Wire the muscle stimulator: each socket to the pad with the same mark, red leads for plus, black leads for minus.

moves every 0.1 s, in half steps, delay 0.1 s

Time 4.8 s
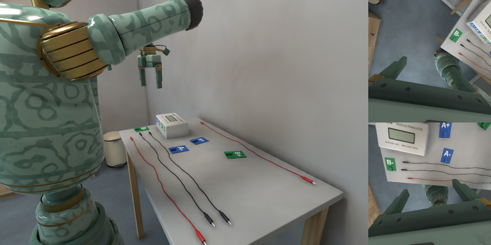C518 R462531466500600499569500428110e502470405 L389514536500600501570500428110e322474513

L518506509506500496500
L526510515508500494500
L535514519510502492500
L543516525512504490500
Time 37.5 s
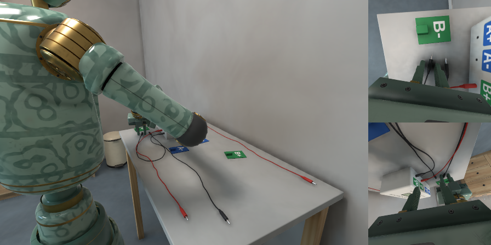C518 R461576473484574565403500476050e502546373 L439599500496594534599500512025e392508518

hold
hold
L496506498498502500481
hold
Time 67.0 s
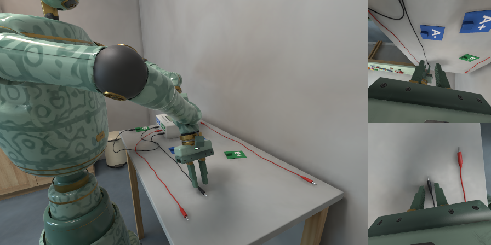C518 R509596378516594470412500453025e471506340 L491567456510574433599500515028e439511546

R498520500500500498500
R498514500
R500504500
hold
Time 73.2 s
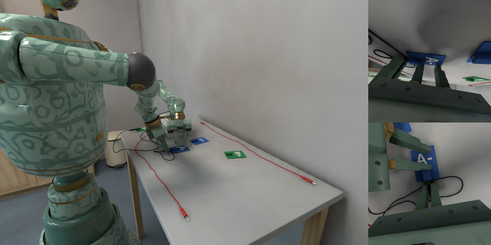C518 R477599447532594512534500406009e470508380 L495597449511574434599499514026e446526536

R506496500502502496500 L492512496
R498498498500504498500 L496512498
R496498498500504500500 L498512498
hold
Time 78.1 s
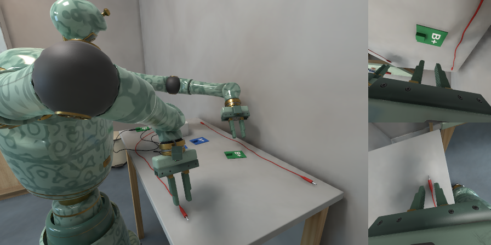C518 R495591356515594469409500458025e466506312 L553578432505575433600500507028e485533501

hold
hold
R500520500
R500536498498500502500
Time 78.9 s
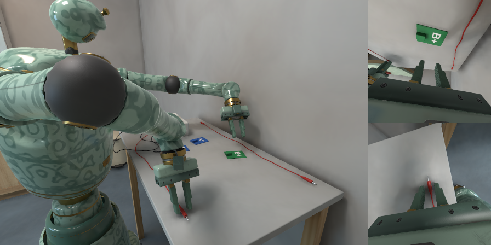C518 R495599356514594468409499458025e468510313 L553578432505574433600500507028e485533501

R498514500
R498510500500500500495
hold
R500510500502500500500
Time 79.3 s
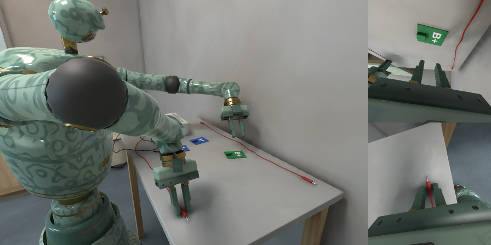C518 R495600356514594468409499458020e468511314 L552578432505574433600500507028e485533501

hold
R500510500502500500480
hold
hold
hold
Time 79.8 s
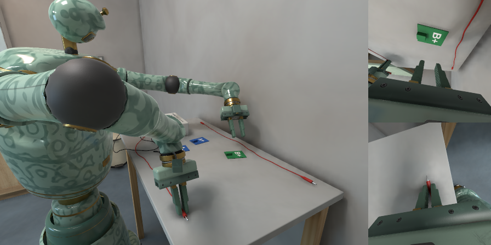C518 R495600356514594468409499459009e468511314 L552578432505574433600500507028e485533501

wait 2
R504484506502498500500
R510462516502492500500
R527452543500478500500
R538458569498464500500
R549468585498454500500
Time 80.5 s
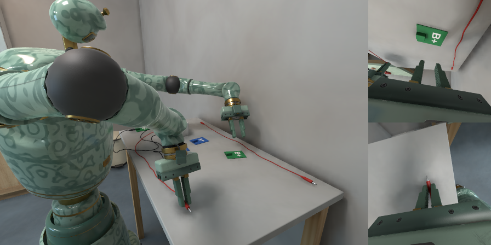C518 R498594360516594470412500452009e469507316 L553578432505574433600500507028e485533501

R551478587500450498500
R551486587502448498500
R549492587502448500500
R549494587500448500500
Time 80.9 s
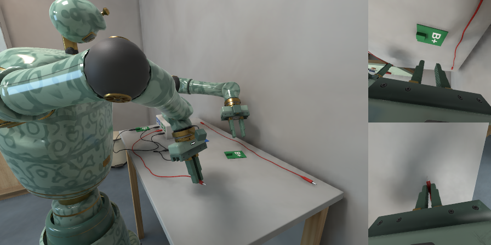C518 R507589375524594475430499428009e475504329 L553578432505574433600500507028e485533501

R549494589500446498500
R549494589500446498500
R547498587500446500500
R547504589502448500500
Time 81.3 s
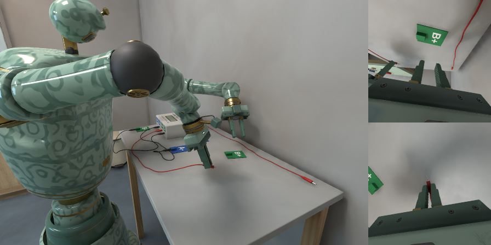C518 R518588396532594488466499406009e479505341 L553578432505574433600500507028e485533501

R547510587502452498500
R540514575502462498500
R530512557500470498500
R517508532500482498500
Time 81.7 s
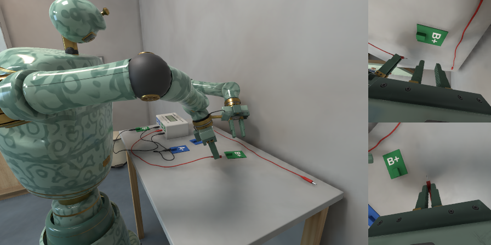C518 R527590414534594499499499400009e481510353 L553578432505574433600500507028e485533501

R506502510
hold
hold
hold
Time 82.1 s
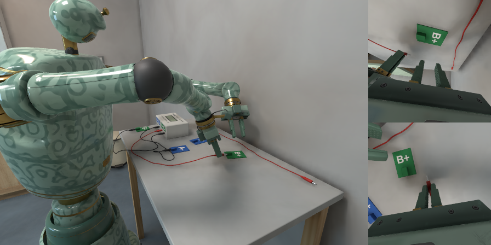C518 R530591418535594502508499400009e481511356 L553578432505574433600500507028e485533501

R497508520 L500522500
R493518544 L502544498500498500500
R492524560500500502500 L502556500
R494524560 L500554500
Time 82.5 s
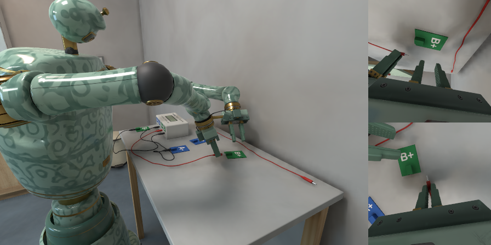C518 R529593422534594502507499400009e481513360 L553583432505574433600500507028e484535499

R498522552502500500500 L498554500500500500500
R501520540 L498552500
R509516522 L498540500
R514510508 L498530500
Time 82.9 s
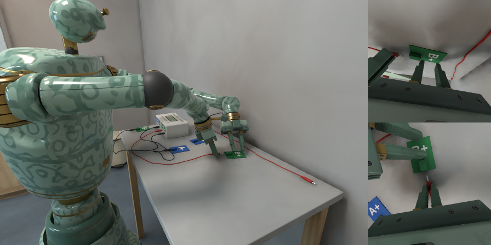C518 R529598434534594502507500400009e480519371 L553595432505574433600500507028e484541496

R514504500 L500516500
R514500500
R518500501
R518500501
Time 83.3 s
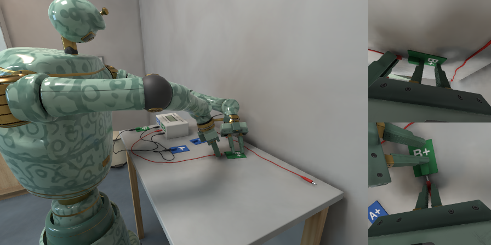C518 R531599434534594503507500400009e480521373 L553597432505574433600500508028e484542495

R512500500500502500500
hold
hold
hold
R510500498 L496512498
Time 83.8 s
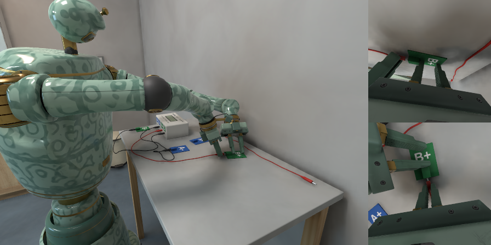C518 R533599434534594503507500400009e480522375 L553597432505574433600500508028e484542495

R516500500500500498500
R518500499500500496500 L494512498
R522500499 L492512498
R526498499500500494500 L492514498
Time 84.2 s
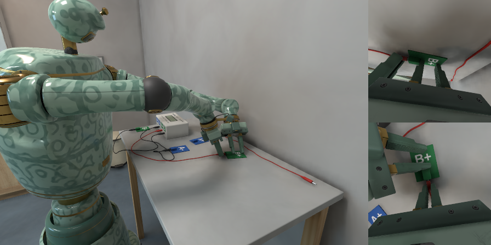C518 R535599435534594503507500400009e479523376 L553597432506574433600499508027e484543495

R524498499 L492514498
R524498499
hold
hold
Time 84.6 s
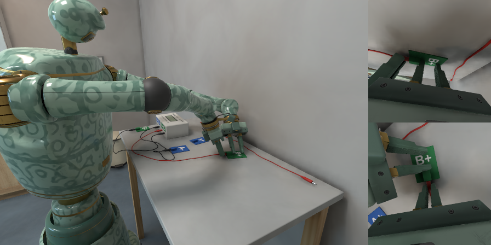C518 R536599435533594502506500400009e479523377 L553597432507574433600499508026e483543496

R510498498502500496500 L492514498
R498498498500500498500 L496514498
R496498498
hold
hold
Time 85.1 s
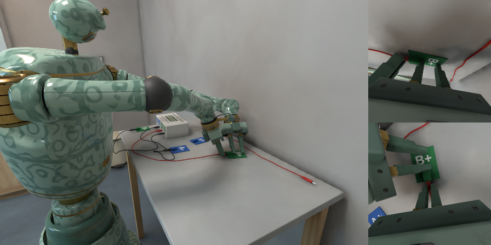C518 R536599435534594502507500400009e479523376 L553597432506574433600500508027e484543495

R496498500500502502513
hold
R498498500500500500500
hold
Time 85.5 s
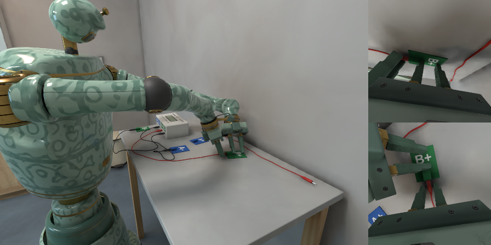C518 R535599435533594502506500400022e479523376 L553597432506574433600500508027e484543495

R500498498 L496512500
R498488498 L496508500
R494474498 L496504500
R482452489500504500500 L498496500
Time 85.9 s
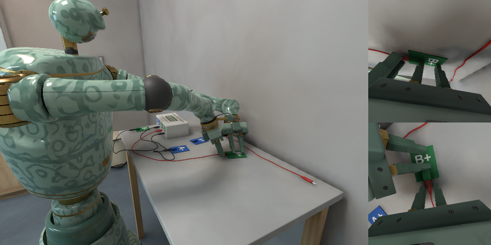C518 R535598434534594502506500400022e479522376 L553597432505574433600500508027e484542495

R471436471502508500500 L498490500
R470448435502518498500e508448420 L500484500
R475472405502526498500 L500482500
R479490387502530498500 L502482500
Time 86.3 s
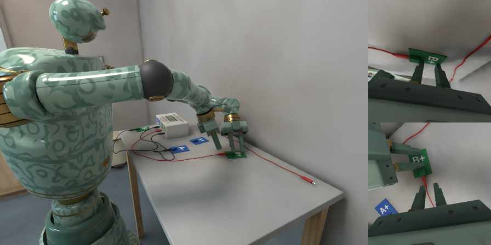C518 R531588428535594501500501400022e481512366 L553595432505574433600500508028e484542496

R483494382502532498500 L500480502
R480494381502532498500 L498478504
R480494381502534498500 L498476506
R479496383502534498500 L498474506
